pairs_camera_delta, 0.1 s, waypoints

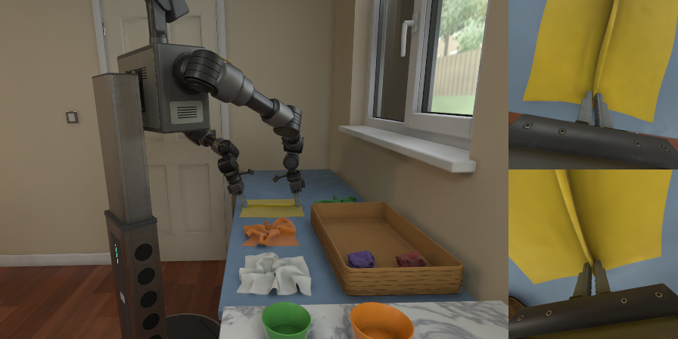R 203 161 1453, 17 96 22, 2 -23 97, 8. L -42 164 1456, 37 90 21, -2 23 -97, 7. Base. Camera 1299, -2 -97 -22

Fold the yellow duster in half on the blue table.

R: position x=+1 y=+2 z=+0 rotation rx=+0.1 ry=+0.7 rz=+0.2 grip=-4 | L: position x=+0 y=+2 z=+1 rotation rx=+0.0 ry=+0.2 rz=+0.7 grip=-3 | base forward=+0 left=+0 turn_left=+0.0
